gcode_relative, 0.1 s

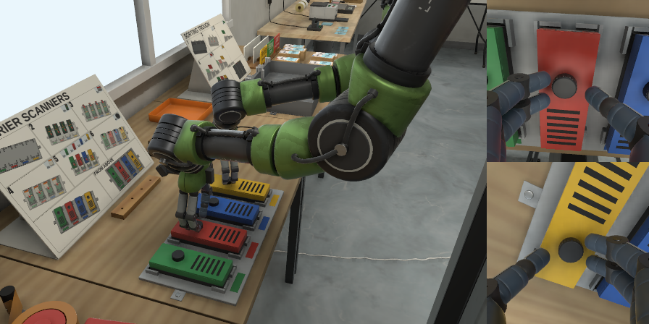R 496 -142 61, -4 3 -100, -51 86 4, 33, tips 0 -26 146, 12 24 146, -12 24 146. L 493 50 62, -1 4 -100, -3 -100 -4, 32, tips 0 25 145, 12 -24 147, -12 -24 147. Base. Camera 173 670 623, 28 -81 -52, -95 -32 0

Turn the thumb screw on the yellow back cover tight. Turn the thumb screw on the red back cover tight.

T1 G91 G1 X-0.8 Y0.5 Z0.1 A-0.1 B0.0 C10.6 S33.5
T2 G91 G1 X-0.4 Y0.5 Z-0.7 A-0.3 B-0.2 C10.8 S32.7
